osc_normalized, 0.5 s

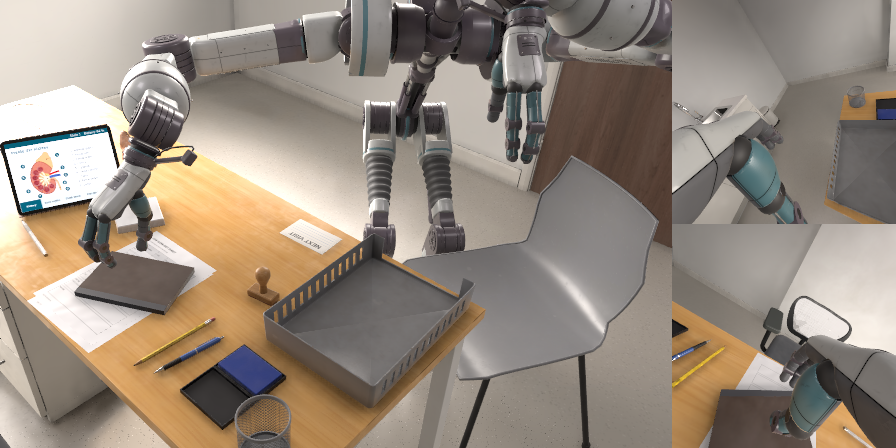R 697 -703 104, 8 0 -100, 70 -71 5, 50, tips 22 23 153, 30 93 154, 6 94 154. L 741 -20 388, 0 0 -100, -100 0 0, 119, tips 22 14 152, 30 -130 154, 6 -130 154. Camera 1658 -387 839, -82 8 -57, 6 100 4

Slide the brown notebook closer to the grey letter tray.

[-0.090, 0.000, -0.004, -0.010, 0.093, 0.001, 0.14, 0.000, 0.000, 0.000, 0.000, 0.000, 0.000, 0.000, 0.000, 0.000, 0.000, -0.001, 0.000, 0.000, 0.000, 0.000, -1.00, 0.000, 0.000, 0.000, 0.000, 0.000, 0.000, 0.000, 0.000, 0.000]
